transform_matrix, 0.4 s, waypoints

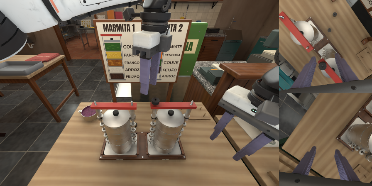R 312 -252 238, 0 0 -100, 87 50 0, 55. L 464 -33 345, 1 2 -100, 86 -51 0, 55. Base. Head 0 37. Camera 157 0 546, 80 0 -61, 0 -100 0
right matrix: -0.498 0.867 0.003 0.312 0.867 0.498 0.004 -0.252 0.001 0.005 -1.000 0.238; gripper: 0.055
left matrix: 0.506 0.862 0.012 0.464 0.862 -0.507 0.023 -0.033 0.026 -0.001 -1.000 0.345; gripper: 0.055
base: 0.000 0.000 0.000
head: -0.002 0.651

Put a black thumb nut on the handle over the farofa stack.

right matrix: -0.498 0.867 0.003 0.312 0.867 0.498 0.004 -0.251 0.002 0.005 -1.000 0.238
left matrix: 0.823 0.562 0.085 0.535 0.559 -0.827 0.056 0.017 0.101 0.002 -0.995 0.261; gripper: 0.056
